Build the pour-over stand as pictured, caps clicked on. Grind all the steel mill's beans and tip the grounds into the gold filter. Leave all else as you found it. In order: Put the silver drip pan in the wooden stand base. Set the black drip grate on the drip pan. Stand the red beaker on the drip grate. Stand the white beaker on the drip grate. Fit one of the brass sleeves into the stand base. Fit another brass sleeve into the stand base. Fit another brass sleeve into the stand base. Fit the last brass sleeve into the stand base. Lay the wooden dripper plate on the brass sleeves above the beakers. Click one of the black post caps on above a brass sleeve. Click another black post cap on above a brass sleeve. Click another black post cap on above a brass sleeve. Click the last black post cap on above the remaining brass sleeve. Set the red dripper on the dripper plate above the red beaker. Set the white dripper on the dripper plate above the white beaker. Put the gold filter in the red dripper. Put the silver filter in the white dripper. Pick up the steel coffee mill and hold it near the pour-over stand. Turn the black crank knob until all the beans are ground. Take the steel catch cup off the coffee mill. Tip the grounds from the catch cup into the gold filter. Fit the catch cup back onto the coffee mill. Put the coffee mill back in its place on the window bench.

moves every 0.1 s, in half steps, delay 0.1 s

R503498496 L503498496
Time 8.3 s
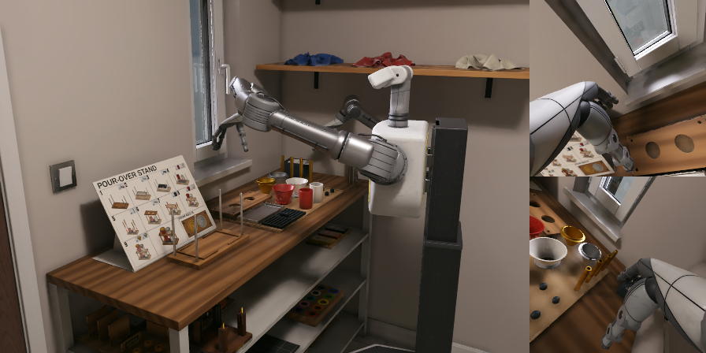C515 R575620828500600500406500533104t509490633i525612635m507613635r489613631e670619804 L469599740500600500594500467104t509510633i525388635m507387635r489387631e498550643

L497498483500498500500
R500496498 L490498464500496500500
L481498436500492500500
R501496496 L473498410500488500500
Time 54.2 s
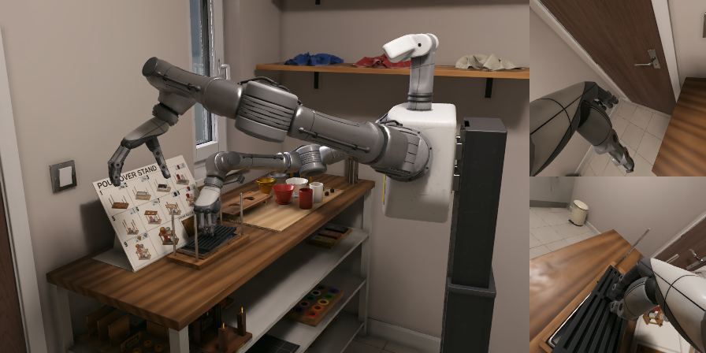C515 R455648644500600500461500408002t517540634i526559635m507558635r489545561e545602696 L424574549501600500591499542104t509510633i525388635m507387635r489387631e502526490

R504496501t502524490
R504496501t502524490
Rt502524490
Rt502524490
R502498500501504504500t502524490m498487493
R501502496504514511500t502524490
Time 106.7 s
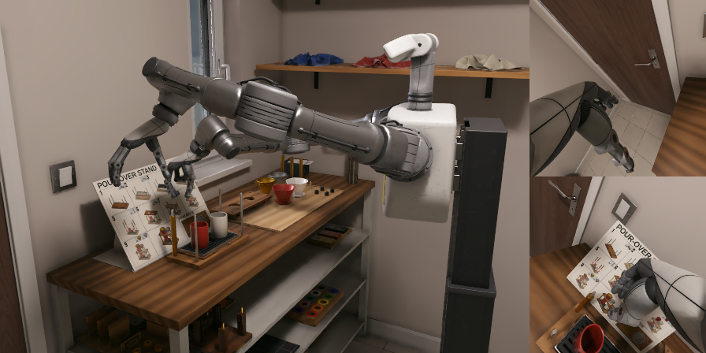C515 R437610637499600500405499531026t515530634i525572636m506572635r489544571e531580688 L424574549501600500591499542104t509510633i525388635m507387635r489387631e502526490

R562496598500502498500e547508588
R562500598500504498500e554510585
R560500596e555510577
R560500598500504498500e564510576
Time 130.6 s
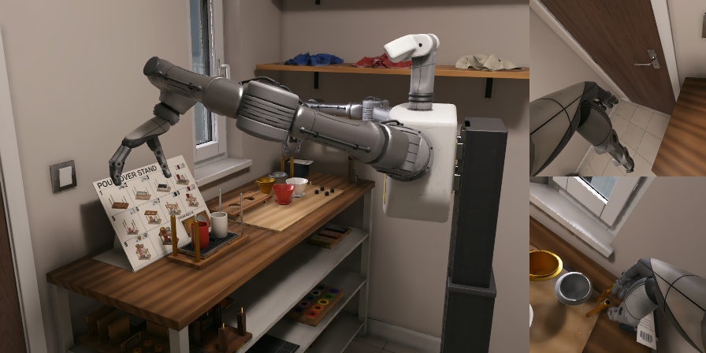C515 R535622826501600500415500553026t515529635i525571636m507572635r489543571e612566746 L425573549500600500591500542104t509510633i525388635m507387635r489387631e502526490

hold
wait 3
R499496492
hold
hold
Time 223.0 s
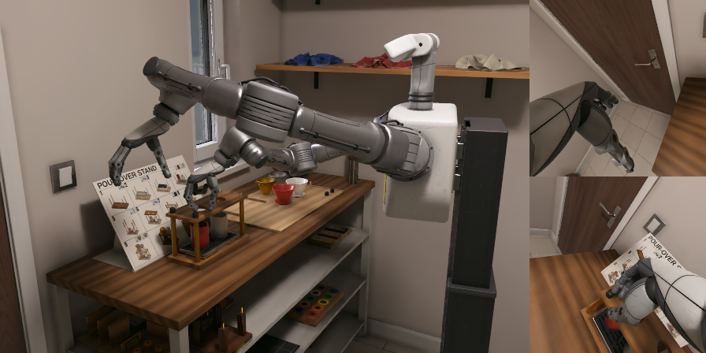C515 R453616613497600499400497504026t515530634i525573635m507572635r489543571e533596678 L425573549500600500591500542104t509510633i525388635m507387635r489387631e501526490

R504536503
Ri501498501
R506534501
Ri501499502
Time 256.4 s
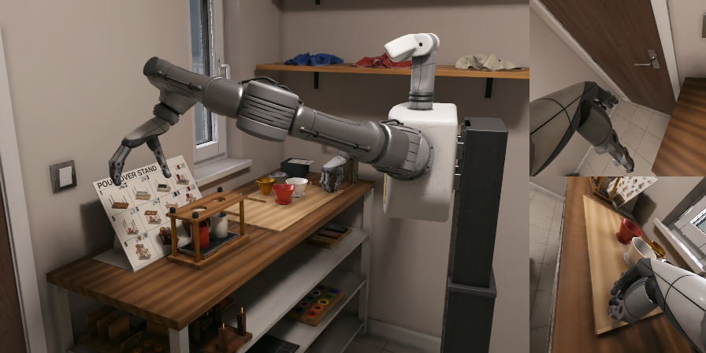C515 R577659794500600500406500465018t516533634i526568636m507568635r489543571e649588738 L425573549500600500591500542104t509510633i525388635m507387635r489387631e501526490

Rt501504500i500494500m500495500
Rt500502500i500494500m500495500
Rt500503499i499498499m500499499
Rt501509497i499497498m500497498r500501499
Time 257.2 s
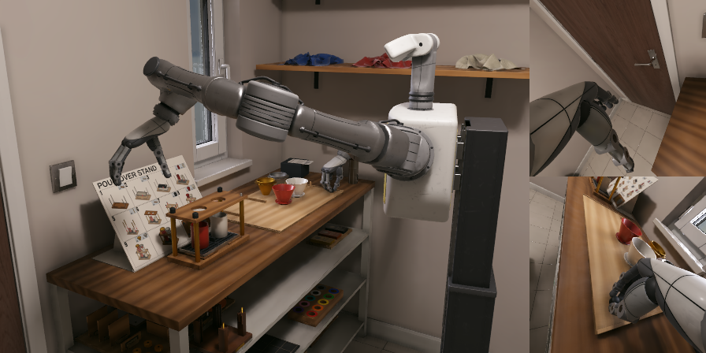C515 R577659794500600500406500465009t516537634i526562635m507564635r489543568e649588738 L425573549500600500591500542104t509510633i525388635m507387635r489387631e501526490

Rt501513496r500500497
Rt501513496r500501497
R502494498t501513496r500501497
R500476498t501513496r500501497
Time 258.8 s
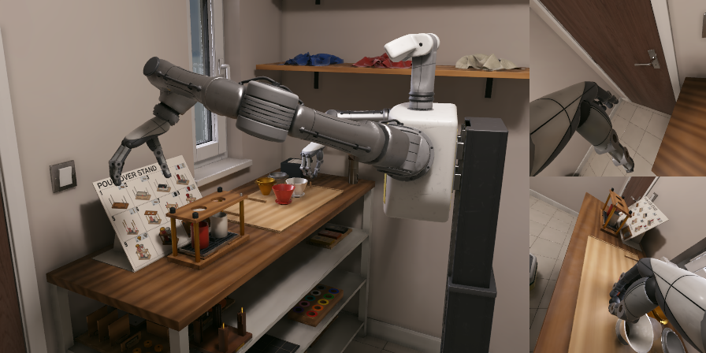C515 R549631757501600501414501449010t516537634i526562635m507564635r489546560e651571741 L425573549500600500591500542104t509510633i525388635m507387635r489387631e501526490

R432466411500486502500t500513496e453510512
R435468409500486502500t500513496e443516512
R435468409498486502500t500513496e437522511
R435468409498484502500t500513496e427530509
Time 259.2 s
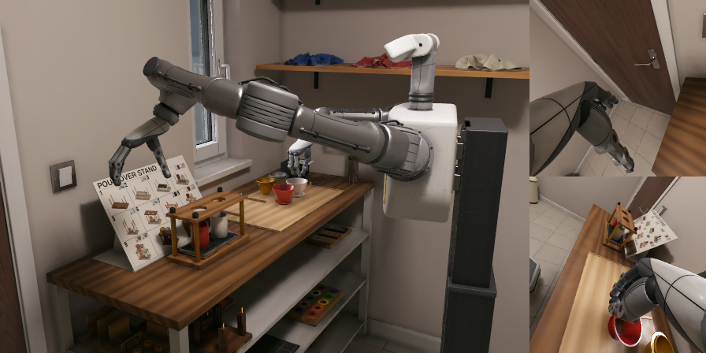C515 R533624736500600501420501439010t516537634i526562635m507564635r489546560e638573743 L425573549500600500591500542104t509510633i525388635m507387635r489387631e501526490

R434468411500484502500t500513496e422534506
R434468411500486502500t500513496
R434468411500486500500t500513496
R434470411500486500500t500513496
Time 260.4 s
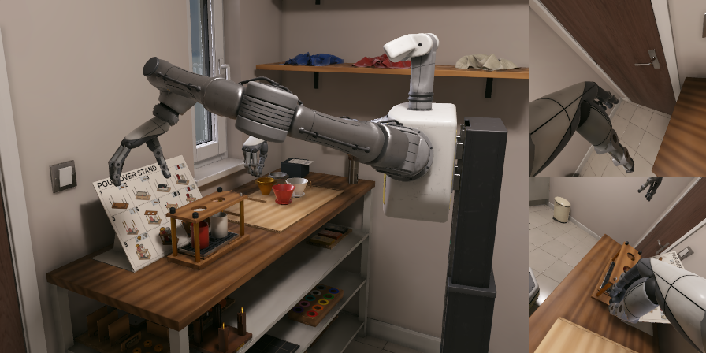C515 R491607680501600501442501419010t516537634i526562635m507564635r489546560e579585734 L424574549500600500591500542104t509510633i525388635m507387635r489387631e502526490

R445486421500492502500t500513496
R456494437500494502500t500513496
R469502456500496502500t500513496
R486512477t500513496
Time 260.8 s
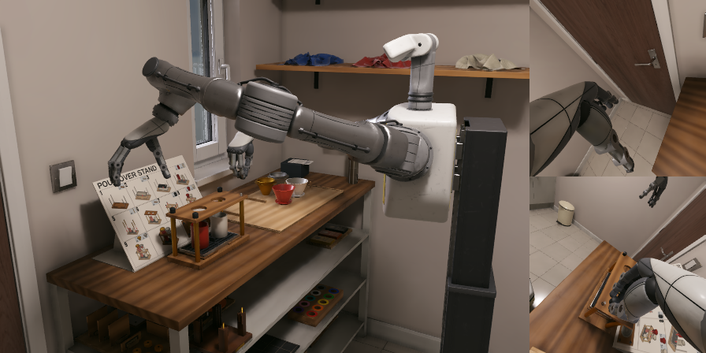C515 R480606666501600501446501416010t516537634i526562635m507564635r489546560e565585726 L424574549500600500591500542104t509510633i525388635m507387635r489387631e502526490

R497516493t500513496
R502514500t500513496
R504506503t499513496
R504504501t499513496
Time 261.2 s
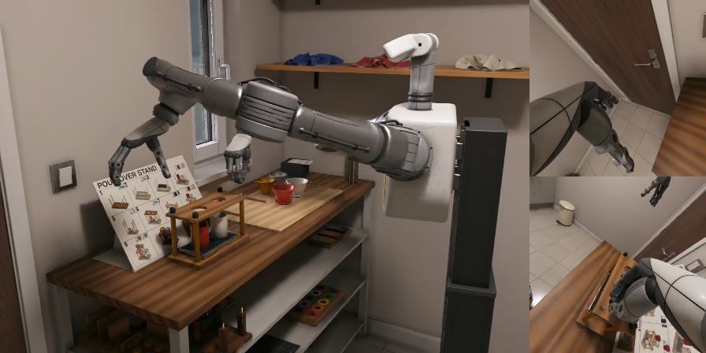C515 R480609665500600501446501416010t516537634i526562635m507564635r489546560e564586725 L425574549500600500591500542104t509510633i525388635m507387635r489387631e502526490

Rt499513496
R502502500t499513496
Rt499513496
Rt499513496
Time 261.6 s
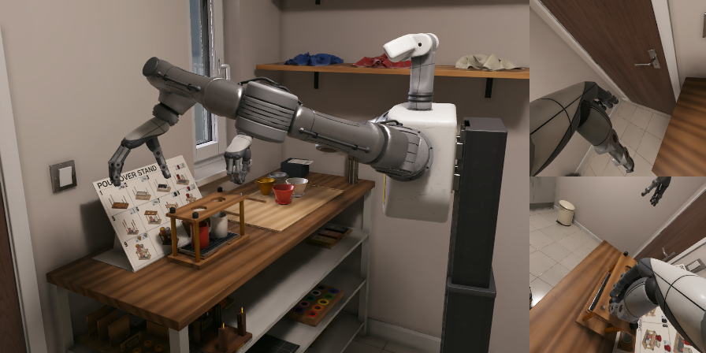C515 R480610665500600501446501416010t516537634i526562635m507564635r489546560e565587725 L424574549500600500591499542104t509510633i525388635m507387635r489387631e502526490

Rt499513496
Rt499513496
Rt499513496
R504500501t499513496
Rt499513496
R506506501t499513496
R508520499t499513496
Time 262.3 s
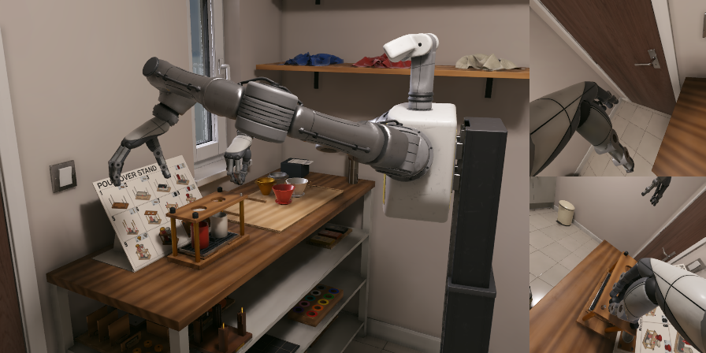C515 R480610665500600501446501416010t516537634i526562635m507564635r489546560e565587725 L424574549500600500591500542104t509510633i525388635m507387635r489387631e502526490

R508532499t499513496
R506532499t499513496
R504526501t499513496
R504520501t499513496
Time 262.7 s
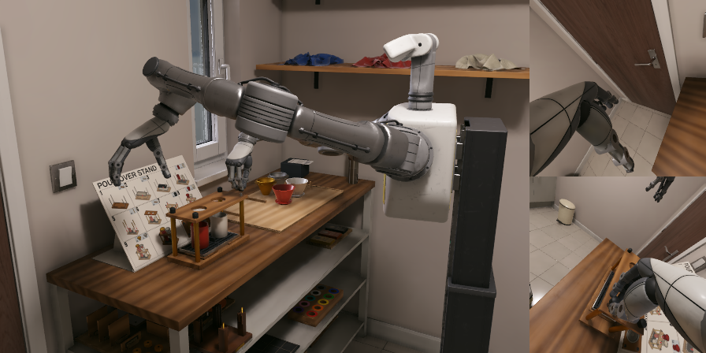C515 R481617665500600501446501416010t516537634i526562635m507564635r489546560e567591725 L425574549500600500591500542104t509510633i525388635m507387635r489387631e502526490

R502512500t499513496
Rt499513496
R504502501t499513496
R504500501t499513496
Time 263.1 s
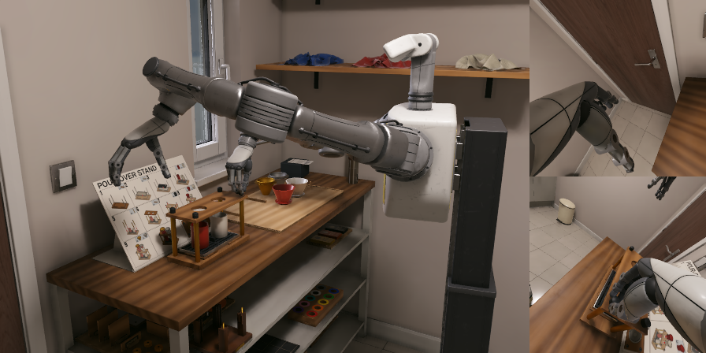C515 R481619665500600501446501416010t516537634i526562635m507564635r489546560e567592725 L424574549500600500591500542104t509510633i525388635m507387635r489387631e502526490

Rt499513496
Rt499513496
Rt499513496
Rt499513496
Rt499513496
R504500503t499513496
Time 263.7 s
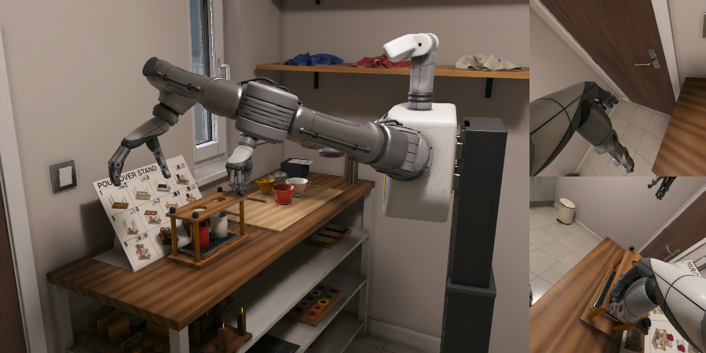C515 R481619665500600501446501416010t516537634i526562635m507564635r489546560e567592725 L424574549500600500591500542104t509510633i525388635m507387635r489387631e502526490

Rt498513496
Rt498513496
Rt498512496
Rt498512496
Rt498511497i499494498m500495499
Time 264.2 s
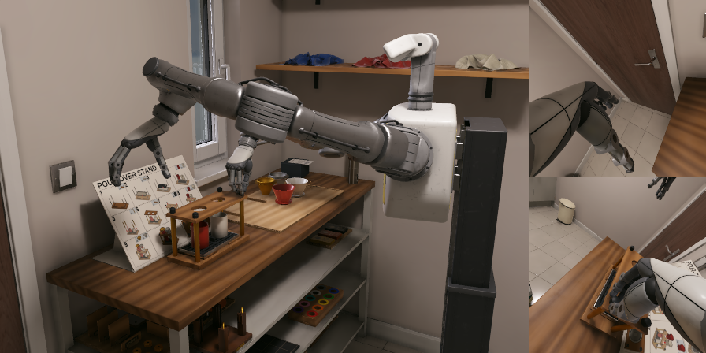C515 R481619665500600501446501416010t516537634i526563635m507564635r489546560e567592725 L424574549500600500591499542104t509510633i525388635m507387635r489387631e502526490

R504500501t498508498i500496499m500497499
R504504501t498505498i500497499m500498499
Rt499502499i499499499m500499499
Rt500499500i499500500m500499500
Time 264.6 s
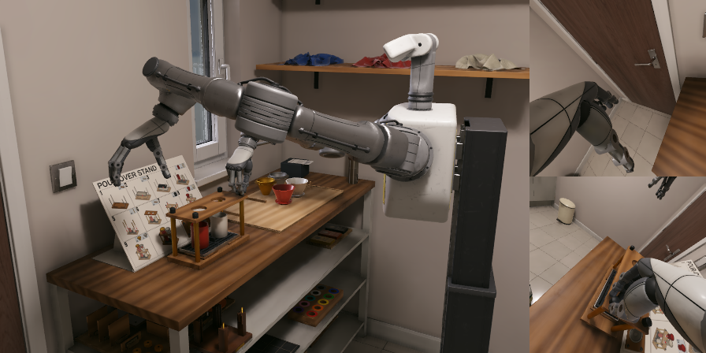C515 R481620665500600501446501416010t516537634i526563635m507565635r489546560e567593725 L424574549501600500591499542104t509510633i525388635m507387635r489387631e502526490

Ri499501500m500500499
Rt500499500
Rt500499500i500501500m500501500
Rt500497500i500503500m500503500
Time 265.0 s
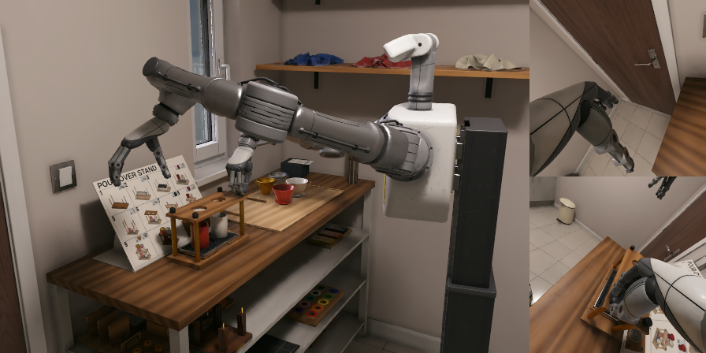C515 R481620665500600501446501416014t516535634i526565636m507566635r489546560e568593725 L424574549500600500591500542104t509510633i525388635m507387635r489387631e502526490

Rt499494500i500508500m500507500r500499503
Rt499495500m500507500r500498506
Ri500504500m500503500r500497507
R504496501r500499506
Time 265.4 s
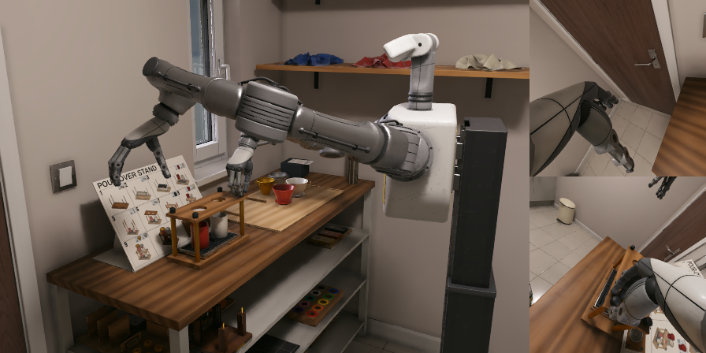C515 R481620665500600501446501416026t515530634i526572636m507573635r489544566e568593725 L425574549500600500591500542104t509510633i525388635m507387635r489387631e502526490

R504482503r500500505
R503470507
R505474519r500500502
R507486530
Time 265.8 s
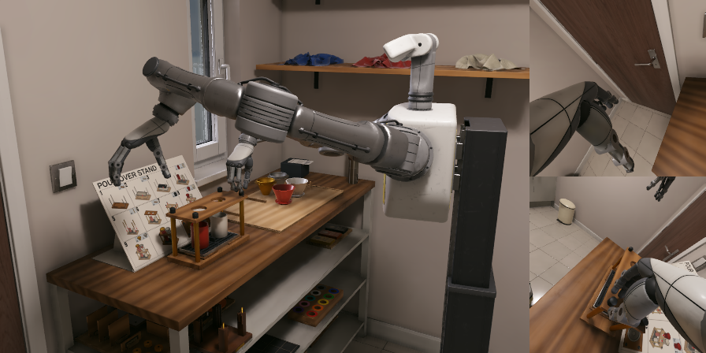C515 R481616667500600501446501416026t515530634i526572636m507572635r489544571e568590726 L424574549500600500591499542104t509510633i525388635m507387635r489387631e502526490

R507500528
R505512519
R504518511
R503524505i500499500
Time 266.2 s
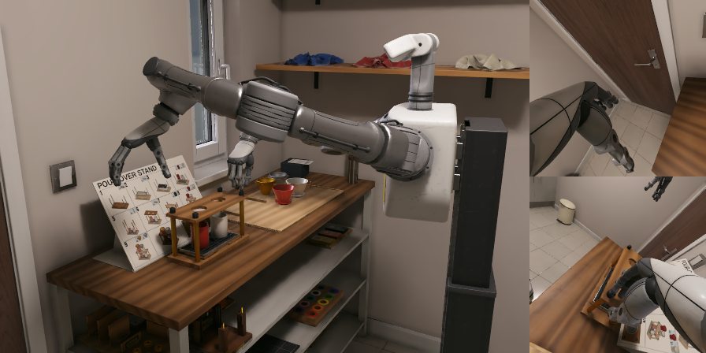C515 R482616671499600500446500416027t515530634i526573636m507572635r489544571e570590727 L425573549500600500591500542104t509510633i525388635m507387635r489387631e502526490

R501530504
R503536505i500499500
R503536507
R505536509
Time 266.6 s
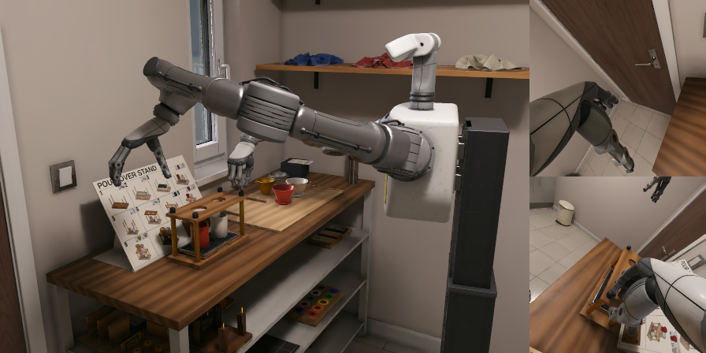C515 R481617670498600498446498416026t515530634i526571634m507572635r489544571e570592727 L425573548500600500591500542104t509510633i525388635m507387635r489387631e501526490

R505536509i500501502
hold
Ri500501503
hold
R505532509i500502503
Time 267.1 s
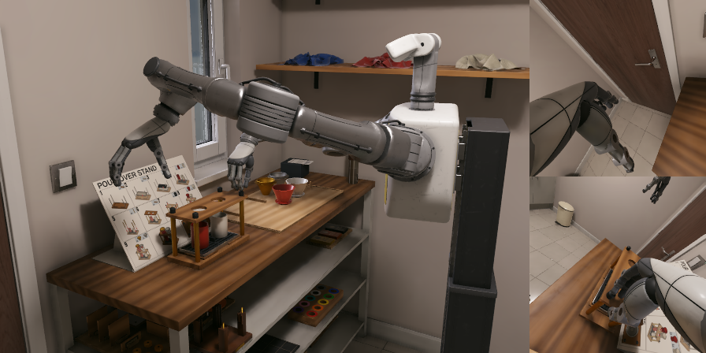C515 R481617670498600498446497416025t515530634i526570634m507572635r489544571e570592727 L425573548500600500591500542104t509510633i525388635m507387635r489387631e501526490

R505518509
R505502507i500503502
R503498494
R500496478i499501501
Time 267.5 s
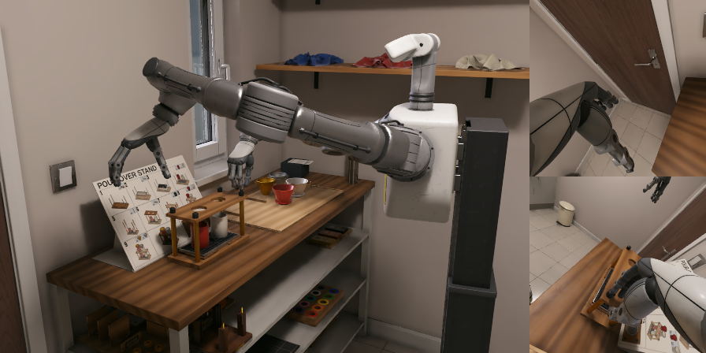C515 R481616670500600499446499416026t515530634i526572636m507572635r489544571e569591727 L424574549501600500591499542104t509510633i525388635m507387635r489387631e501526490

R499504469
R501514472i500502500
R503518484i500499498
R503518494
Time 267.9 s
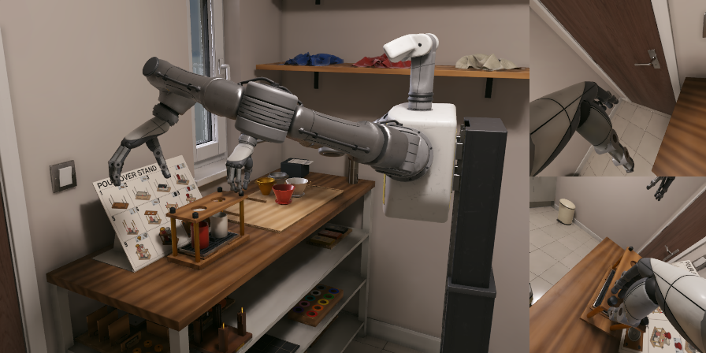C515 R481618665500600501446501416026t515530634i525573636m507572635r489544571e567592725 L425573549500600500591500542104t509510633i525388635m507387635r489387631e502526490

hold
hold
hold
Rt500503500i501497500m500497500
Rt501504500i501495500m500496500
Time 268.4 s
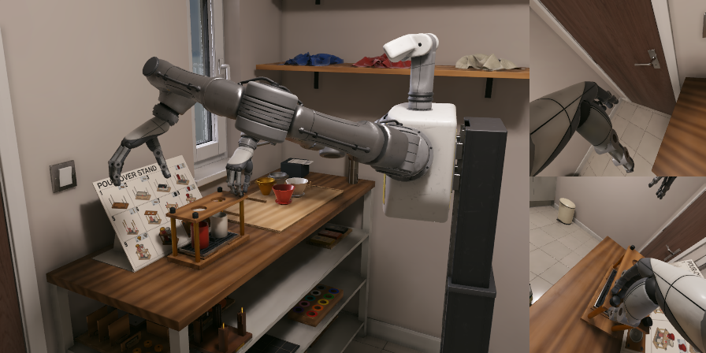C515 R481620665500600501446501416026t515530634i525572635m507572635r489544571e568593725 L424574549500600500591500542104t509510633i525388635m507387635r489387631e502526490

R502500500i500495500m500496500
Rt501503500i500495500m500496500
Rt500503500i500495500m500496500
Rt500503500i500495500m500496500
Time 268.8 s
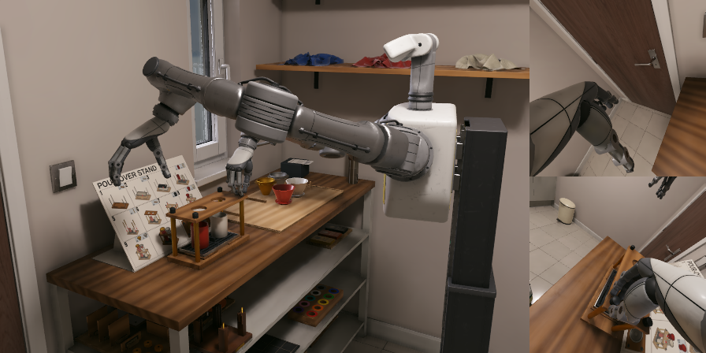C515 R481620665500600501446501416016t516534634i526566636m507567635r489544571e568593725 L424574549500600500591500542104t509510633i525388635m507387635r489387631e502526490

Rt500503500i500499500m500501500
Rt501503500
Rt500501499i499497499m500498499
Rr500500499
Rr500500498
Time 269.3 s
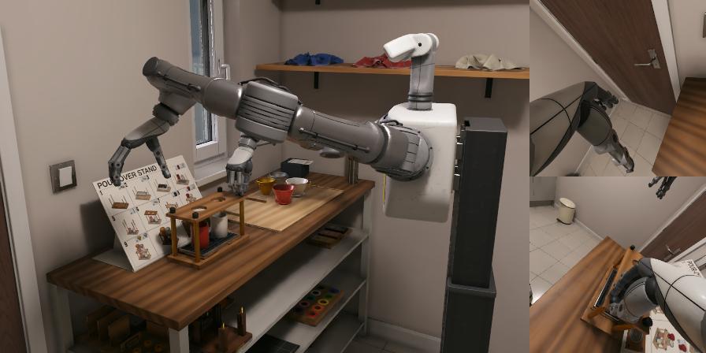C515 R481620665500600501446501416012t516536634i526564636m507566635r489544571e568593725 L425574549500600500591500542104t509510633i525388635m507387635r489387631e502526490

Rt500501500m500499500
hold
Rr500500499
R504496503
R504490503t500501500
R504488503
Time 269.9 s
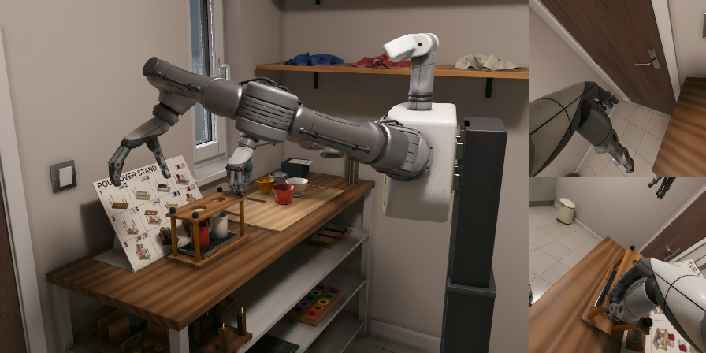C515 R481620665500600501446501416013t516536634i526564636m507566635r489544569e567593725 L424574549500600500591499542104t509510633i525388635m507387635r489387631e502526490

R504490503m500498499
hold
hold
hold
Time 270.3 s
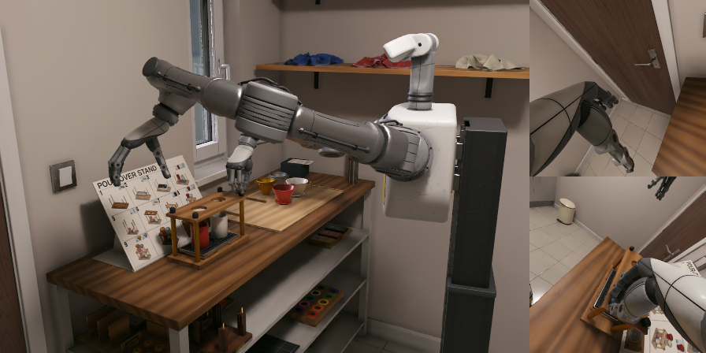C515 R481618665500600501446501416012t516537634i526564636m507566635r489544568e567592725 L424574549500600500591499542104t509510633i525388635m507387635r489387631e502526490

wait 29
Rt500498500i500500499m499500500r500500501
Rt499495500i500505500m500503500r500500502
Rt499493500i500508500m500505500r500500503
R502498500i500507500m500505500
Rm500503500
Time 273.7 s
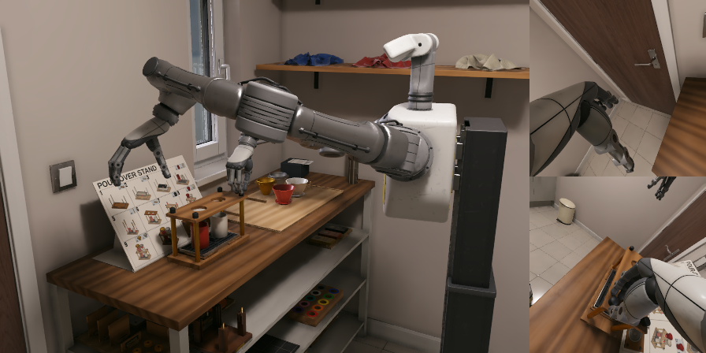C515 R481618665500600501446501416022t515531634i526570636m507570635r489544571e567592725 L425574549500600500591500542104t509510633i525388635m507387635r489387631e502526490

R502494498i500501500
R504482501t499496500i500504500m500504500
R505470505t499493500i500507500m500507500
R513470521500502500500t498490500i500510500m500510500
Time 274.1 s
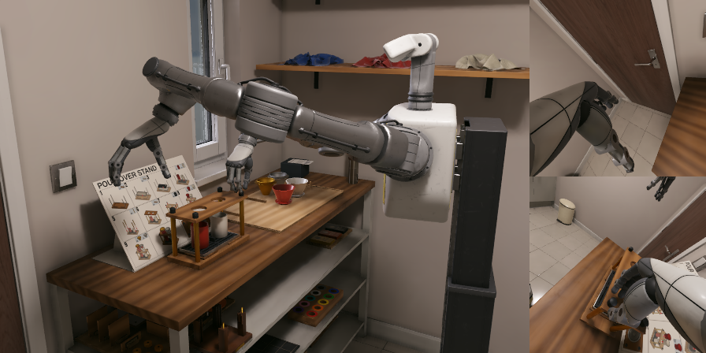C515 R481616665500600501446501416030t515528634i526574635m507574635r489544572e567591725 L424574549501600500591499542104t509510633i525388635m507387635r489387631e502526490

R521478540500504500500t498489500i500510500m500510500
R533492567498508500500t498489500i500510500m500510500
R542502587498512500500t498489500i500510500m500510500
R548510598500514500500t498490500i500511500m500511500
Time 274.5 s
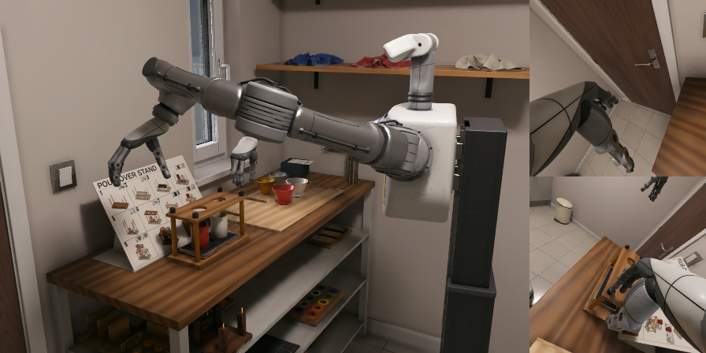C515 R487613678500600500441500419060t512513634i526589635m507589635r489544572e577589732 L424574549501600500591499542104t509510633i525388635m507387635r489387631e502526490

R548512598500514500500t498490500i500511500m500511500
R548514598500516500500t498490500i500511500m500511500
R546516597500518498500t498489500i500510500m500511500
R546518597500518498500t498489499i500508500m500511500
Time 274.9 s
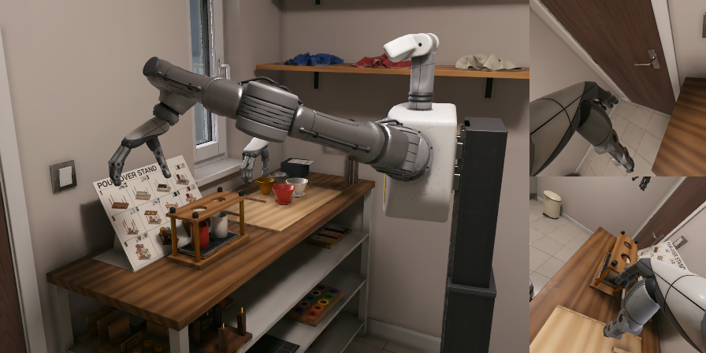C515 R495616696500600500434500425085t510501634i526602636m507602635r489544572e590588738 L425573549500600500591500542104t509510633i525388635m507387635r489387631e502526490

R546518597500518500500t499491499i499506500m500509500
R546518597500518500500i500506499
R546520595500518500500
R546520595502518498500
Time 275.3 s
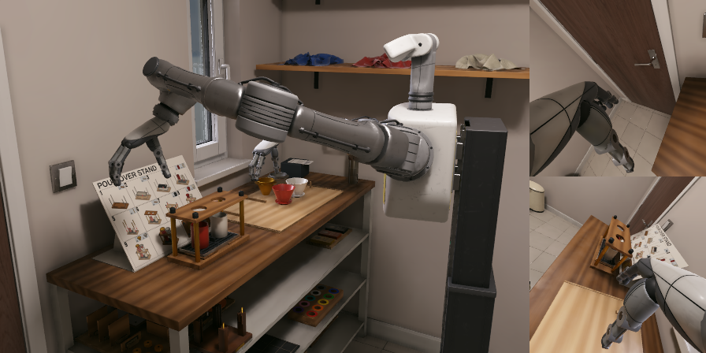C515 R504620717500600499424499435104t509490633i526611635m507612635r489544572e606586742 L425573549500600500591500542104t509510633i525388635m507387635r489387631e502526490

R546520595502518498500
R546522595500516500500
R546524595500516500500
R545526591500514500500
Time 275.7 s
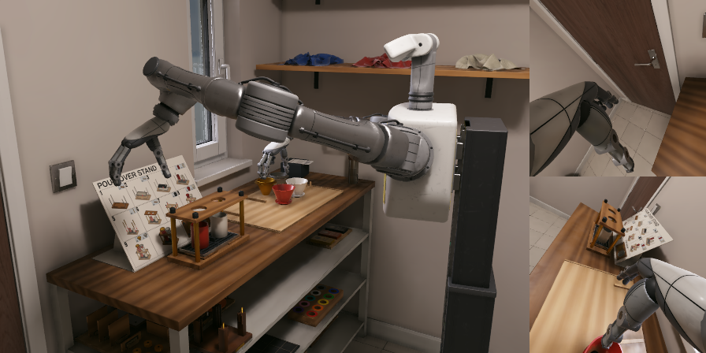C515 R513625738500600499417499445104t509490633i526613635m507612635r489544572e618583744 L425573549500600500591500542104t509510633i525388635m507387635r489387631e502526490

R540526584502512500500
R533526567502508498500
R524524549502506498500
R516520527
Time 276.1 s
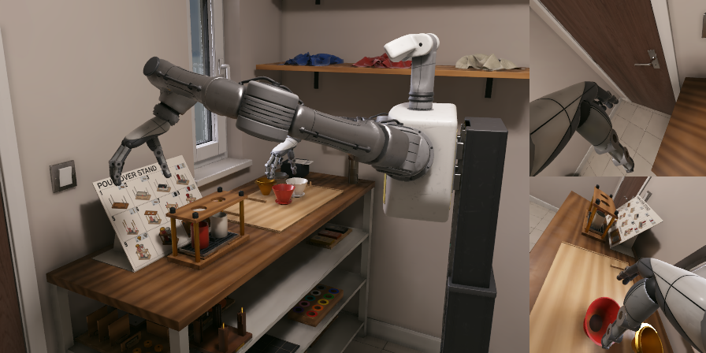C515 R521631754500600499413500451104t509490633i526613635m507612635r489544572e625583744 L425573549500600500591500542104t509510633i525388635m507387635r489387631e501526490

R508516512502504500500
R504508503
R502504498
R502502498500500500500
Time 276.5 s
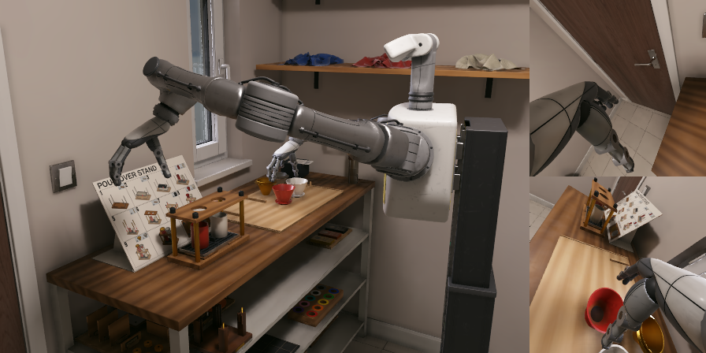C515 R522634757500600500412500453104t509490633i526613635m507612635r489544572e626584743 L425573549500600500591500542104t509510633i525388635m507387635r489387631e501526490

R502502498
R502502498
hold
hold
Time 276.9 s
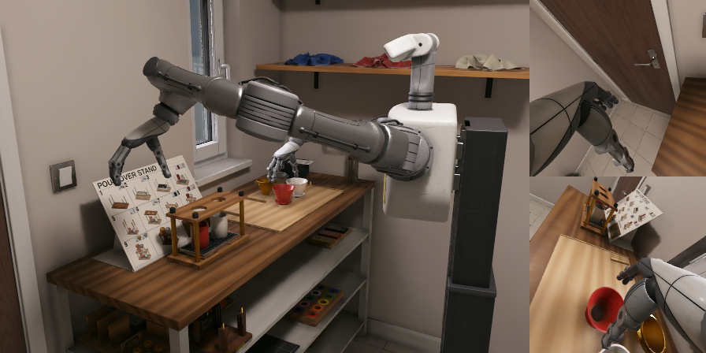C515 R522635757500600500412500453104t509490633i526613635m507612635r489544572e626584743 L425573549500600500591500542104t509510633i525388635m507387635r489387631e501526490

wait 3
R501498496
hold
R501496496
hold
hold
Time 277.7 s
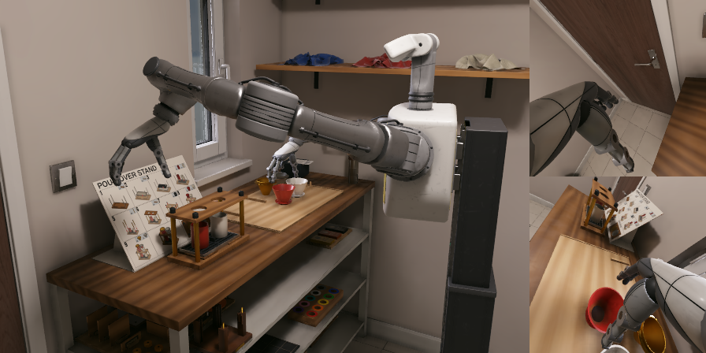C515 R522635757500600500412500453104t509490633i526613635m507612635r489544572e626584743 L425573549500600500591500542104t509510633i525388635m507387635r489387631e501526490

hold
Rt500496499i500505498m500503499r500500501
Rt498487494i499516492m500511494r499502516
Rt498478488i499523484m500516489r497528543
Rt498477485i499519484m499521483r498576543
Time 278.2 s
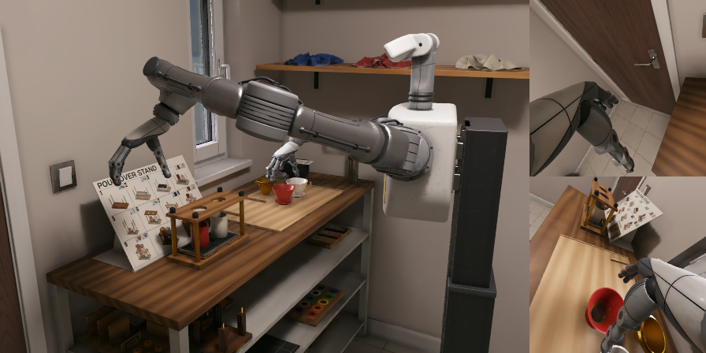C515 R522635757500600500412500453104t508481629i525623630m507619632r489544583e626584743 L425573549500600500591500542104t509510633i525388635m507387635r489387631e501526490

Rt499484487i500515485m499520483r500590518
Rr502563494
Rr502525490
Rt500499499r501511493
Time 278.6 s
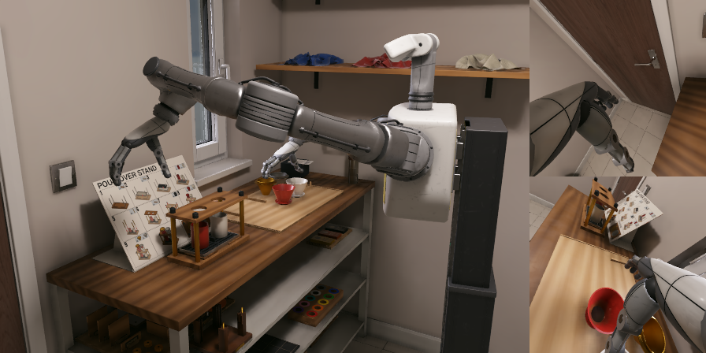C515 R522635757500600500412500453104t506462615i525642612m506642613r488637612e626584743 L425573549500600500591500542104t509510633i525388635m507387635r489387631e501526490

Rt500502501i500498502m500498502r500502501
Rt501506504i500494506m500494506r500496505
Rt500507508i500491508m500491508r500490509
Rt501511509i500490509m500490509r500489509
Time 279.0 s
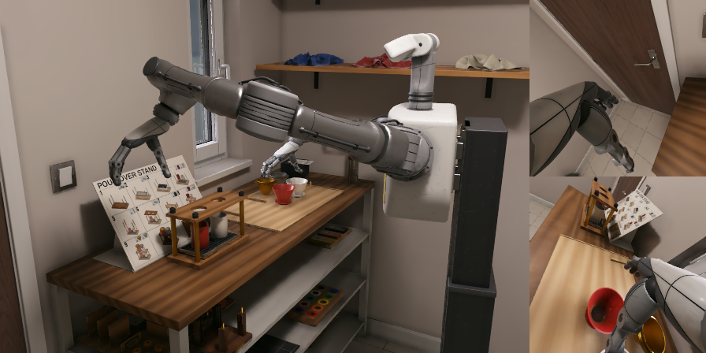C515 R522635757500600500412500453104t506467620i525637617m506637618r489635616e626584743 L425573549500600500591500542104t509510633i525388635m507387635r489387631e501526490

Rt501512507i500489509m500490509r500489508
Rt502512505i500489508m500489508r500490508
Ri500489508m500489508r500490507
Ri500489507m500489507r500489507
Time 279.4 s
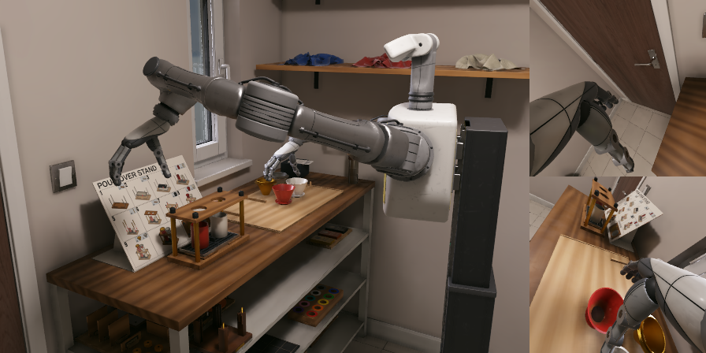C515 R522635757500600500412500453104t508481629i525623628m506623629r489622627e626584743 L425573549500600500591500542104t509510633i525388635m507387635r489387631e501526490

Rt500502500i500489507m500490506r500494503
Rt500503501i500495503m500495503r500495502
Rt501506504i500496502m500497502
Rt500504503
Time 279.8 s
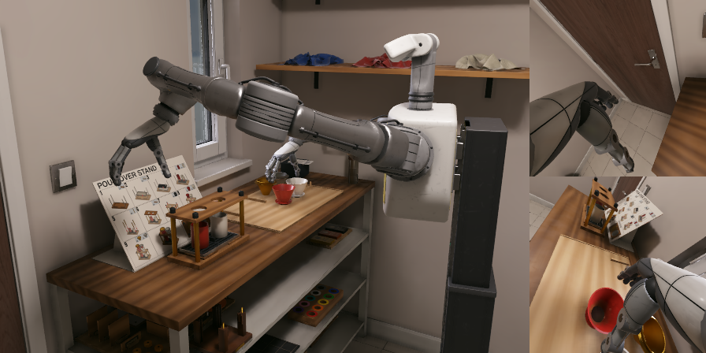C515 R522635757500600500412500453104t508484630i525614634m506614635r489614630e626584743 L425573549500600500591500542104t509510633i525388635m507387635r489387631e501526490

Rt501505502
Rt500503501
R502502498
R501518496e494506499
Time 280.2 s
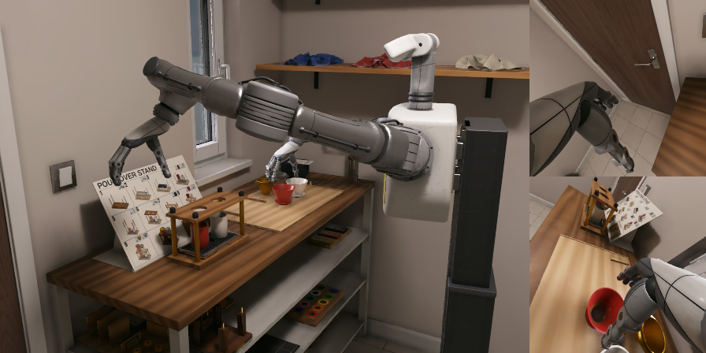C515 R522635757500600500412500453104t509490633i525612635m506613636r489613631e626584743 L425573549500600500591500542104t509510633i525388635m507387635r489387631e501526490

R501536494
R501544496
R503546496
R503534496
